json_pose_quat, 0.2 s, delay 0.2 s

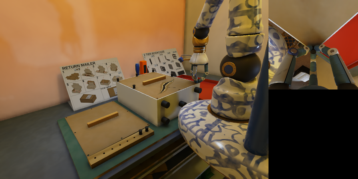R 300 -159 168, -1 0 -100, 18 -98 0, 7, tips 0 -11 146, 9 6 146, -10 6 146. Base. Camera -130 567 434, 76 -54 -35, -60 -80 -7
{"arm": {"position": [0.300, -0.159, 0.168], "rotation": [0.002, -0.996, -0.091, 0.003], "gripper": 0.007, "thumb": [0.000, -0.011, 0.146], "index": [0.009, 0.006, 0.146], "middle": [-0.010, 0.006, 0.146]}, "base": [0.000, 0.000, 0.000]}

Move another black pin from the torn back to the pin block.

{"arm": {"position": [0.300, -0.160, 0.173], "rotation": [0.002, -0.920, -0.393, 0.001], "gripper": 0.000, "thumb": [0.000, 0.003, 0.139], "index": [-0.007, -0.004, 0.135], "middle": [0.006, -0.003, 0.135]}}
